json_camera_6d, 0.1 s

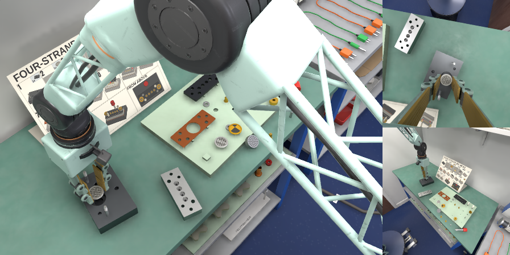R -246 155 1089, -1 61 79, -66 59 -46, 38. Camera 1041, 0 -61 -79
{"arm": {"position": [-0.246, 0.155, 1.089], "rotation": [0.751, 0.526, -0.399, -0.660, 0.593, -0.461], "gripper": 0.038}}

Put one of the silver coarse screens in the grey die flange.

{"arm": {"position": [-0.245, 0.158, 1.092], "rotation": [0.751, 0.527, -0.398, -0.660, 0.593, -0.461], "gripper": 0.000}}
